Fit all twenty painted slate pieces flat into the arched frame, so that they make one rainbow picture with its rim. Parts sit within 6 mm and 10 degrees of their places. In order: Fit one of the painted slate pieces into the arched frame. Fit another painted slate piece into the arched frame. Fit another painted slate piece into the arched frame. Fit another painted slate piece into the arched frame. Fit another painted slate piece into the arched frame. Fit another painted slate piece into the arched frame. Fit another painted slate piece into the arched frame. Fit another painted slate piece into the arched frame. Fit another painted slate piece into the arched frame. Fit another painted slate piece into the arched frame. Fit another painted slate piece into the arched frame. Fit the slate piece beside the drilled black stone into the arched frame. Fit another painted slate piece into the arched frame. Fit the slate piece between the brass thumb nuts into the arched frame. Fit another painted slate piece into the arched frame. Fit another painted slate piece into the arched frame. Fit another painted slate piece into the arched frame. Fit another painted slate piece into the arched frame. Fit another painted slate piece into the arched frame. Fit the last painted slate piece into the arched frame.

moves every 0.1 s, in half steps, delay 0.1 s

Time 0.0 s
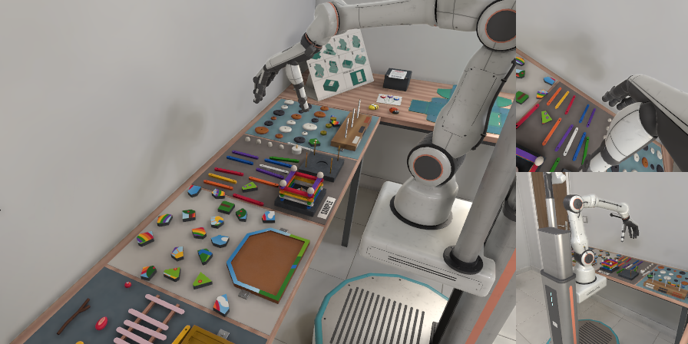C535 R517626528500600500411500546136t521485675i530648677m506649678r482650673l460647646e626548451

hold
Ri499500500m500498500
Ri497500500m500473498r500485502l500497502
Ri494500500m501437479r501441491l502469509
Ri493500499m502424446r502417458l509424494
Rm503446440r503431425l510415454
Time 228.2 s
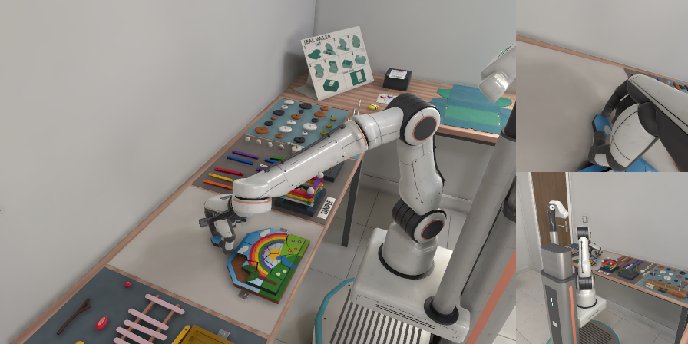C535 R470694445491600500453496588017t524539654i524593657m509561600r486558589l470556581e589602451

R503480500t501511496m501500496r500501496l500501497
R502472499500496500500m501500496r500501496l500501497
R505470496500490500500m500500496r500501496l500501497
R510470490500476500500m500500496r500501496l500501497
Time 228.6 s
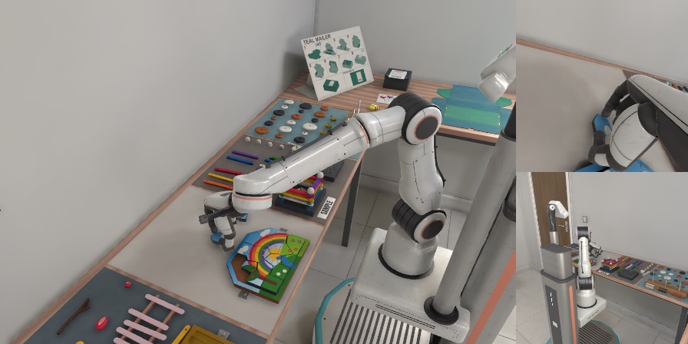C535 R470691445491600500452496588017t524539655i524593657m509562594r486558584l470558576e590602451

R515472483499464498500
R520480477498450497500m500502498r499502498l500501498
R522490473496440498500
R524496469496436498500
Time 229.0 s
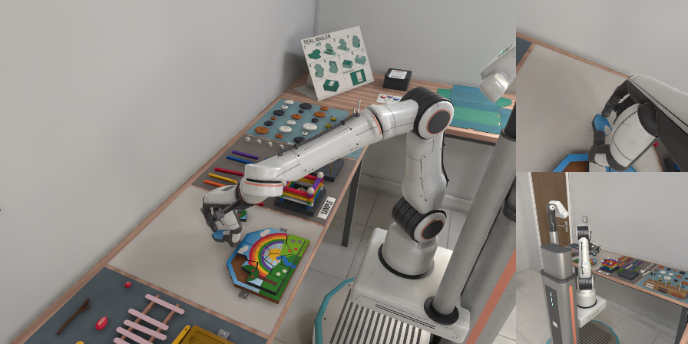C535 R472686441494600498431497572017t524539655i524593657m509562590r486559580l469559573e598600455

R522498470496436498500
R520498474496444498500
R518496478497450500500
R515496478497454500500
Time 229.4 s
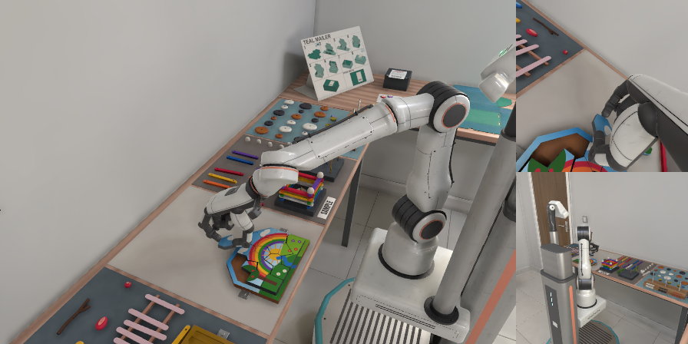C535 R477686434498600494406500534018t524539655i524593657m509564590r485560580l469559572e608598458

R514496479497458500500
R514498482496460498500
R515498483498462497500
R515498483499464498500
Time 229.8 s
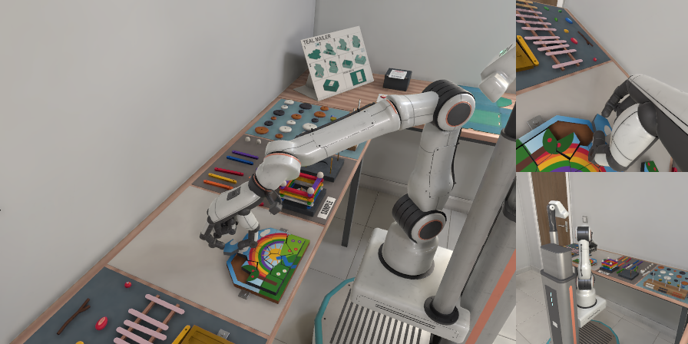C535 R480685429501600494400501502018t524539655i525593657m509564590r485560580l469559572e611598460

R514498482499466498500
R510500484496468498500
R509502488496474498500
R507506492499482498500
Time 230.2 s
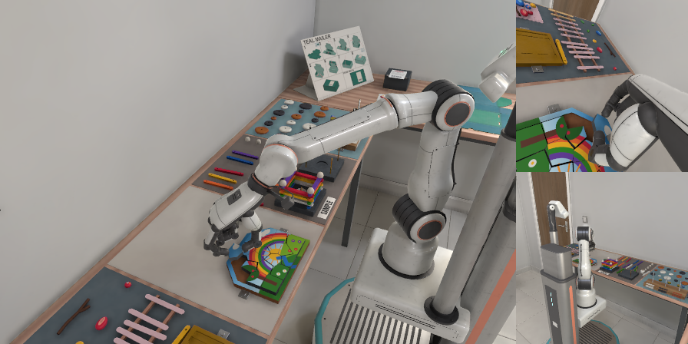C535 R483685425504600495403503476018t524539655i524593657m509564590r485560580l469559572e610598460

R505510496499490498500
R504508499
R503502500
hold
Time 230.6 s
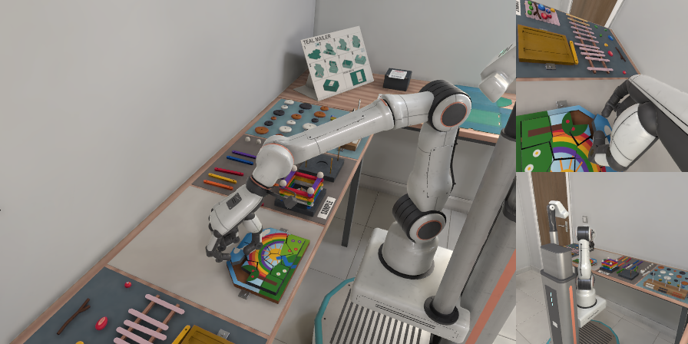C535 R484687424505600495406504467018t524539655i524593657m509564590r485560580l469559572e609598459

hold
R500504503496500498500
R501512504495500497500
R505512503
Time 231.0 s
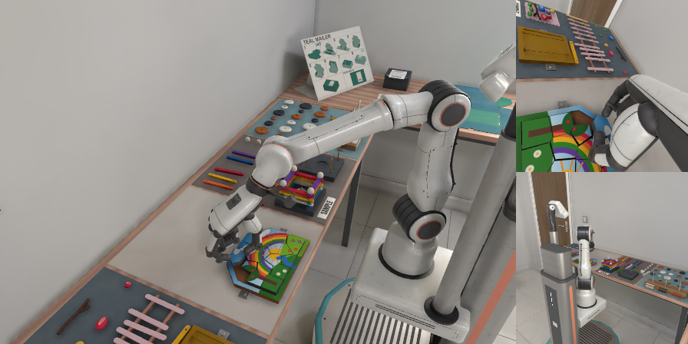C535 R484688424506600493406504467018t524539655i524593657m509564590r485560580l469559572e608598459

R508508501
R506504501
R504504502
R503506500
